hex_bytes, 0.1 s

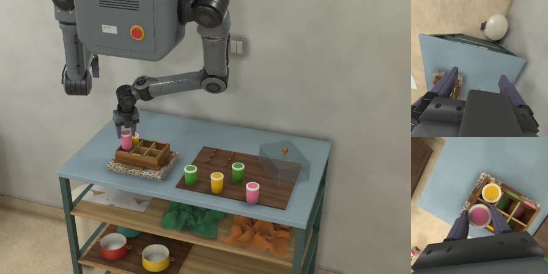R -324 1131 2007, -11 94 31, 94 -1 35, 48. L -502 1010 2267, 1 100 0, 29 -1 96, 94. Base. Camera 1288, 0 50 87, 100 0 0

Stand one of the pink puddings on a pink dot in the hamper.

7F17FE820800800800824800800800800800800000800800800
